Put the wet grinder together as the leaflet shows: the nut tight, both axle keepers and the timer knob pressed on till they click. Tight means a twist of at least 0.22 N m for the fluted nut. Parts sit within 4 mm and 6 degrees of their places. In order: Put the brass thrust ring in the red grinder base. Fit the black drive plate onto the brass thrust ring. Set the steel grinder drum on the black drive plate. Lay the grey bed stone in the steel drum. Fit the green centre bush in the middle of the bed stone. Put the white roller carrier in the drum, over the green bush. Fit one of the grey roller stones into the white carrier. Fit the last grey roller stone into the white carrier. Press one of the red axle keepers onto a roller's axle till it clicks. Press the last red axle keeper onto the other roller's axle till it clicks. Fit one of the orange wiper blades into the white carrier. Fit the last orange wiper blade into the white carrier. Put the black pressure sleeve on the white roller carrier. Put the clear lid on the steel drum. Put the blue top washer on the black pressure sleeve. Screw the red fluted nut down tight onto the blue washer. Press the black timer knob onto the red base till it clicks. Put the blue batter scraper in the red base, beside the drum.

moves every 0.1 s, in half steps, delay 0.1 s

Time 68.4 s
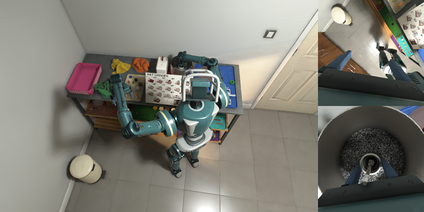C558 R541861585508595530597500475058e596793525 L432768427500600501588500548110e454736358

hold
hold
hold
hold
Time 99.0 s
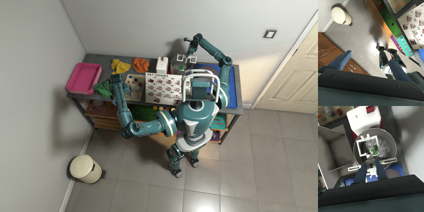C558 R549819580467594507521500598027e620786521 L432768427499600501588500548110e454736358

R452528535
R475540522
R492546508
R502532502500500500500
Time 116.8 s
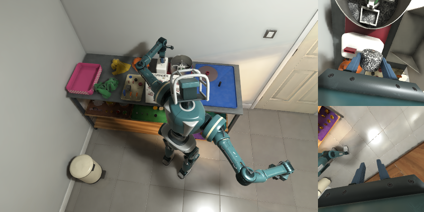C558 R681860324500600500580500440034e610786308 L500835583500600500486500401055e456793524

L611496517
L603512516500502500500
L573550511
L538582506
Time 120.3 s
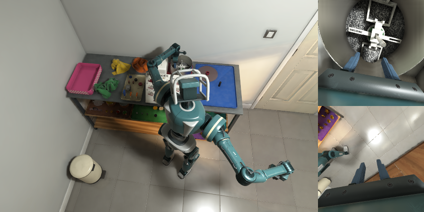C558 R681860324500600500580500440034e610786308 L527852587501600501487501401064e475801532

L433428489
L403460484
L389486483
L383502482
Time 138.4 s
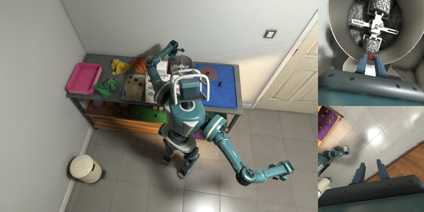C558 R681860324500600500580500440034e610786308 L522847587499600500487500401023e472799531

L493526505502500498500
L495532506
L498528502
L500526500
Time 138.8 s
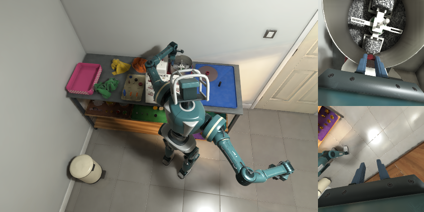C558 R681860324500600500580500440034e610786308 L521852588500600501487501401023e471800530

L500528500
L500532500
L500534500
L498528498
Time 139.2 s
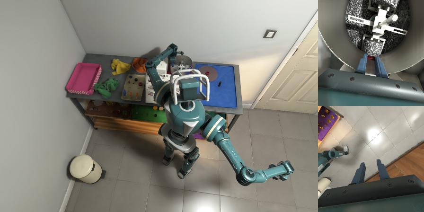C558 R681860324500600501580500440034e610786308 L521857588501600501487502401023e472802530

L498526498498500502500
hold
hold
L498514500
L498502500
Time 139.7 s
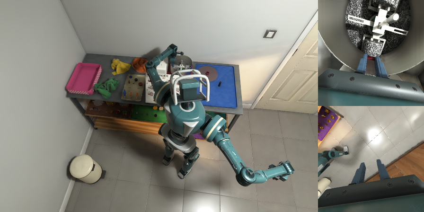C558 R681860324500600501580500440034e610786308 L521857588501600502488502401023e472802530

L498494500
L498486498
L498488498
hold
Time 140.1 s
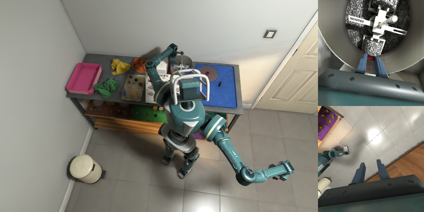C558 R681860324500600500580500440034e610786308 L521856587500600501488501401023e472802530

hold
L498498500
L498502500500500500510
L498502500500500500508
hold
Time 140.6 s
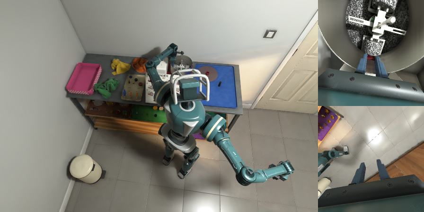C558 R681860324500600500580500440034e610786308 L521856587500600501488501401031e471802530

hold
L500498500
L500476500
L498450500
L490424499
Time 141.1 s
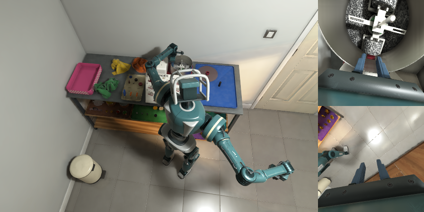C558 R681860324500600500580500440034e610786308 L521855587500600501488501401031e471801530

L476420496
L443448490
L411490485498500500503
L391514481
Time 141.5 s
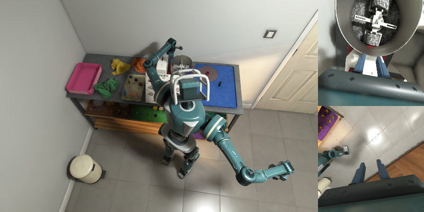C558 R681860324500600501580500440034e610786308 L513840586500600501488501401031e463797527

L389518481
L390518479
L392518479
L388518479
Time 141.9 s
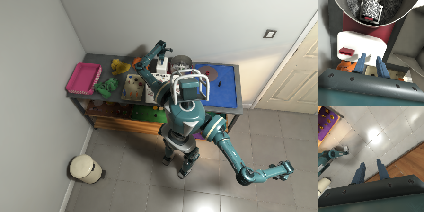C558 R681860324500600501580500440034e610786308 L490844582500600501488501401031e447793517

L389518481
L389520481
L394522479
L394526479e466480460
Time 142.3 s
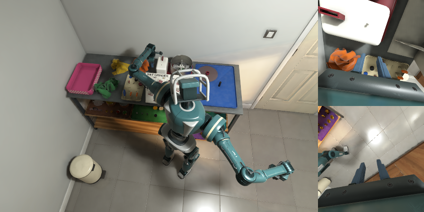C558 R681860324500600501580500440034e610786308 L467848578500600500487500401034e437787507

L394532479e472486463
L400540480
L398548478
L404554478
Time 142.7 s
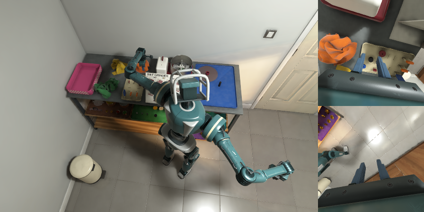C558 R681860324500600501580500440034e610786308 L448855574501600500488500401034e433785502

L408560479
L410566477
L416568477500502500500
L418568478
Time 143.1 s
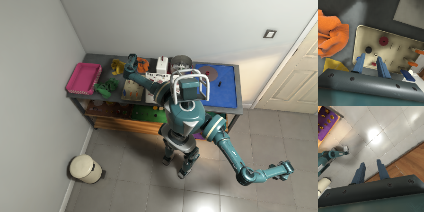C558 R681860324500600501580500440034e610786308 L429867570501600500488500401034e432784500

L422566480
L433554483
L451538489
L474520495
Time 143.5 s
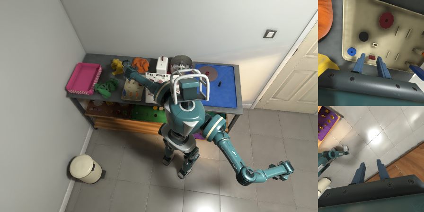C558 R681860324500600501580500440034e610786308 L411882565501600500487500401034e435789505

hold
hold
hold
L500516496500498502500
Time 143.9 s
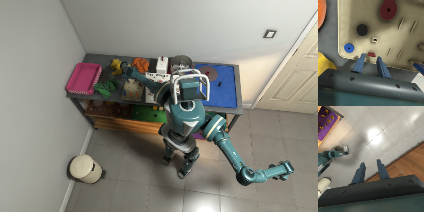C558 R681860324500600501580500440034e610786308 L409883565501600500487500401034e436790506

L502530496
L504524498
hold
hold
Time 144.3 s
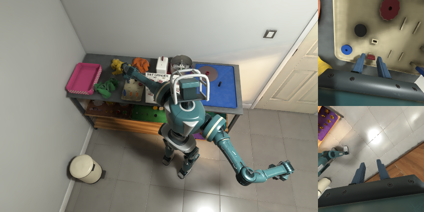C558 R681860324500600500580500440034e610786308 L410888564500600500488500401034e437792508

L498500498500500500466
L500500500
L500500500
hold
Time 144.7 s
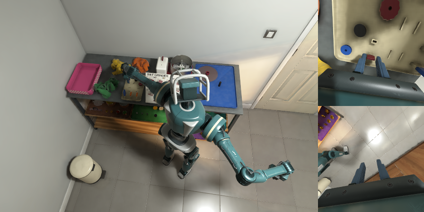C558 R681860324500600500580500440034e610786308 L410888564500600500488500401024e437792507

hold
hold
L508480501
L522458504
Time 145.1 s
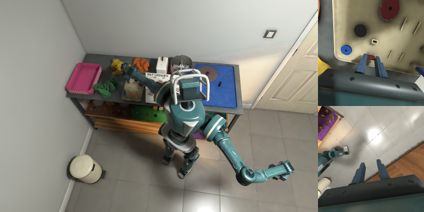C558 R681860324500600500580500440034e610786308 L410887564500600500488500401023e437791507

L551440511
L577434518
L588430521
L592430521
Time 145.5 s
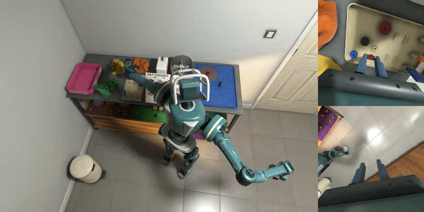C558 R681860324500600500580500440034e610786308 L422875567500600500487500401023e433786501

L592430521
L594430522
L595432520e503510508
L597436520e509514515
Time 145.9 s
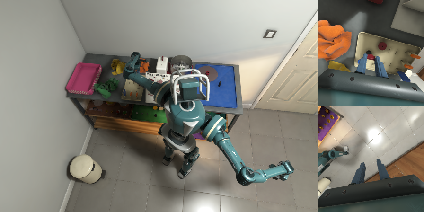C558 R681860324500600500580500440034e610786308 L443858572499600500487500401023e432784500

L600440520
L605446517
L607452515
L609456513
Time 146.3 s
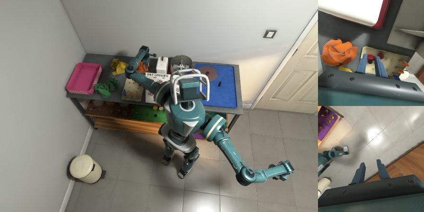C558 R681860324500600500580500440034e610786308 L464846575499600500488500401023e436787506

L611462511
L614466509
L614470507
L616470508
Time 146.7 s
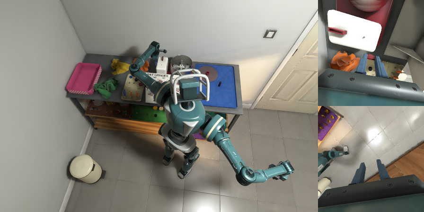C558 R681860324500600500580500440034e610786308 L485839577500600500487500401023e442790513

L614470509
L616470510
L614472507
L614470507
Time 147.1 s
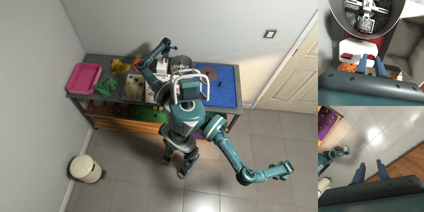C558 R681860324500600500580500440034e610786308 L511832579500600500488500401023e461795526

L612470507e591496539
L614470509e597492534
L616470510e604486529
L614472507
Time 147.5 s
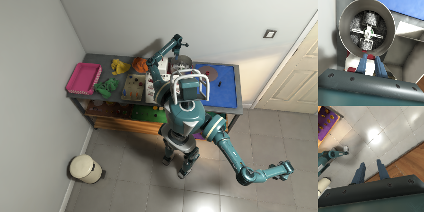C558 R681860324500600500580500440034e610786308 L532826580500600499487499401023e475794532

L614474507
L610484507
L598518506
L578560506
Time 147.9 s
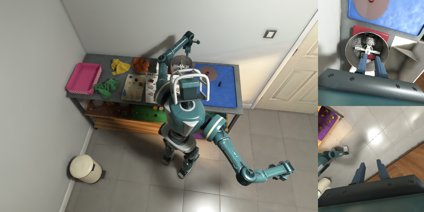C558 R681860324500600500580500440034e610785309 L558823582500600499487499401023e503790535

L544594504
L516608502
L500598500
L496572500
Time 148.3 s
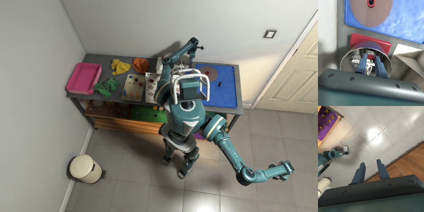C558 R681860324500600500580500441034e610785309 L564841582499600500487499401023e508797534

L498536500
L500514500
hold
L500500500
L500502500
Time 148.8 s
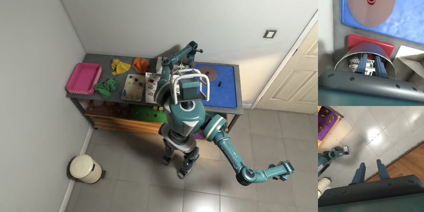C558 R681860324500600501580500440034e610785309 L563848582500600500488500401023e507802534

L498512500
L498526498502498500500e492506501
L498530498
L498526498
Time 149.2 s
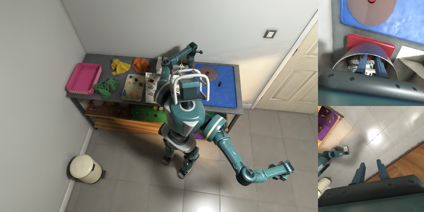C558 R681860324500600501580500440034e610786308 L563851582500600500488500401023e506802534

L500526500
L500528502
L500532500
L498532500
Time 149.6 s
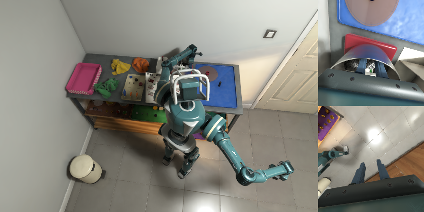C558 R681860324500600501580500440034e610786308 L563856582500600501488501401023e506805533

L498530500
hold
hold
L498516500
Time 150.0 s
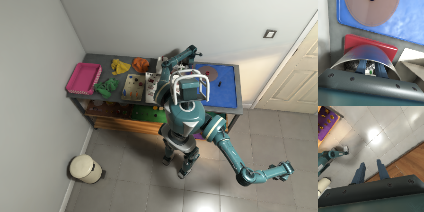C558 R681860324500600501580500440034e610786308 L563857582500600501488501401023e506805533

L498504500
L498494500
L498486502
L498488500
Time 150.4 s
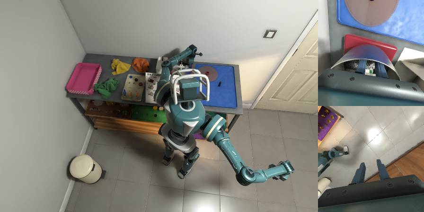C558 R681860324500600500580500441034e610786308 L563856582500600500488500401023e505805533

L500492500
hold
hold
hold
L500500500
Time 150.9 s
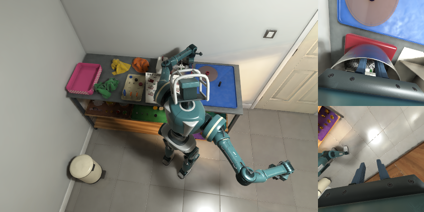C558 R681860324500600500580500440034e610786308 L563855582500600500488500401023e505805533

L500504500500500500510
L500504500500500500508
hold
hold
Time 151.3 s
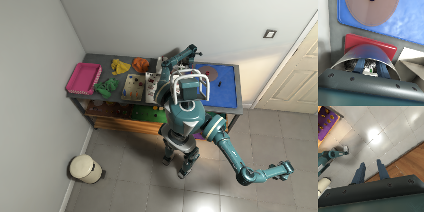C558 R681860324500600500580500440034e610786308 L563856582500600501488501401031e506805533

L500498500
L500474500
L500446500
L500416500500492500500
L494402499500482500493
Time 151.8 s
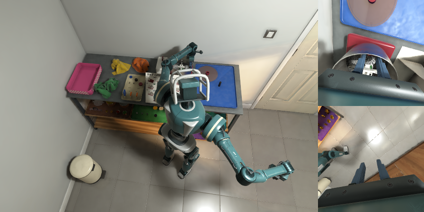C558 R681860324500600500580500440034e610786308 L563849582500600501489501401031e506803534

L472402497500472500500
L440422496500468500500e449468509
L410458495500470500500e413486503
L392492493498474500500
